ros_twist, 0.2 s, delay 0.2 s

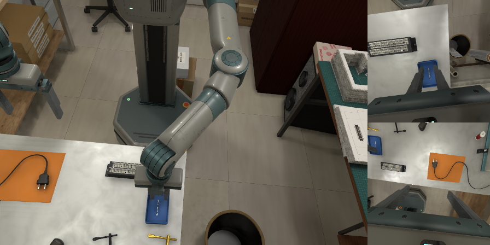R 660 -245 258, 0 0 -100, 0 -100 0, 128. L 792 119 41, 1 0 -100, -3 100 0, 32. Camera 1082 159 892, -56 2 -83, -7 100 7

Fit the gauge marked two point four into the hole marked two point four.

right_twist: {linear: {x: 0.001, y: 0.006, z: -0.001}, angular: {x: 0.00, y: 0.00, z: 0.00}}
right_gripper: {position: 0.128}
left_twist: {linear: {x: 0.000, y: 0.000, z: 0.000}, angular: {x: 0.00, y: 0.00, z: 0.00}}
left_gripper: {position: 0.032}
